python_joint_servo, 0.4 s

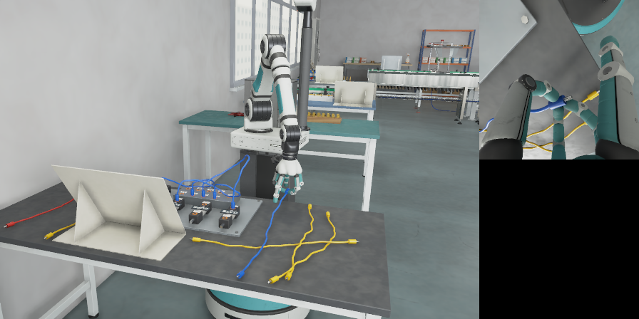R joints -39 26 123 0 31 -56, 398 273 893, 0 0 -100, -8 100 0, 11, tips 0 -14 131, 96 -31 142, 9 11 132, -9 10 131, -89 -29 145. Torso joints 704. Base. Camera 1888 733 1499, -87 -40 -29, -42 91 1
arm.servo_j([-0.679, 0.451, 2.147, -0.005, 0.538, -0.973])
arm.gripper.move(0.011)
arm.move_thumb(0.000, -0.014, 0.131)
arm.move_index(0.096, -0.031, 0.142)
arm.move_middle(0.009, 0.011, 0.132)
arm.move_ring(-0.009, 0.010, 0.131)
arm.move_little(-0.089, -0.029, 0.145)
torso.move(0.704)
base.move(0.000, 0.000, 0.000)

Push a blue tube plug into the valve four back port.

arm.servo_j([-0.731, 0.528, 2.236, -0.003, 0.371, -0.922])
arm.gripper.move(0.000)
arm.move_thumb(0.000, 0.001, 0.119)
arm.move_index(0.096, -0.031, 0.143)
arm.move_middle(0.004, -0.001, 0.122)
arm.move_ring(-0.008, -0.002, 0.124)
arm.move_little(-0.089, -0.028, 0.145)
